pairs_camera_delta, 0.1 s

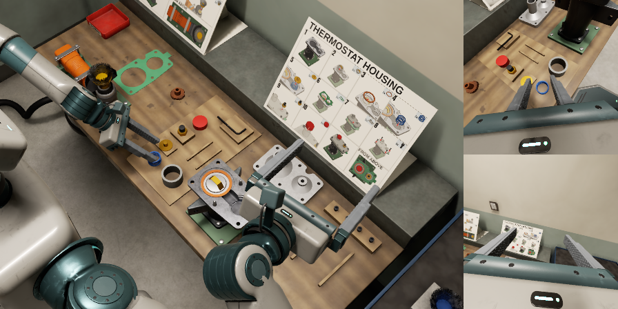R 160 26 874, 59 -48 65, 79 52 -33, 128. L -225 -15 1578, 63 45 63, -6 84 -54, 51. Base. Camera 2234, 0 -54 -84

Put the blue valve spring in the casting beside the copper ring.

R: position x=+0 y=+0 z=+0 | L: position x=+0 y=+13 z=+17 rotation rx=+0.4 ry=+0.1 rz=+0.4 | base forward=+0 left=+0 turn_left=+0.0
